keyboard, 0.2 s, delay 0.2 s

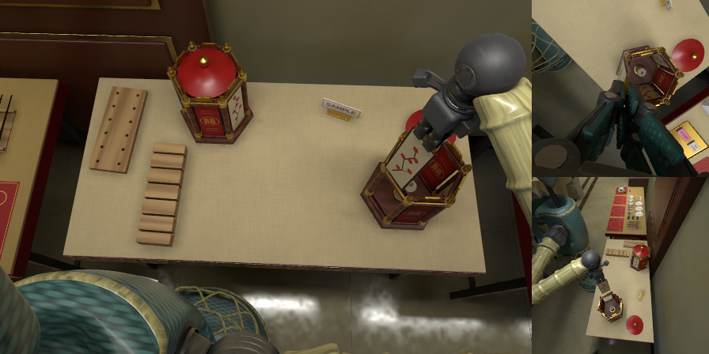R 301 731 348, -1 100 1, 87 0 49, 4. Base. Camera 1252, -1 94 34, 100 1 0

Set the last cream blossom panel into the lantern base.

> f5 x4
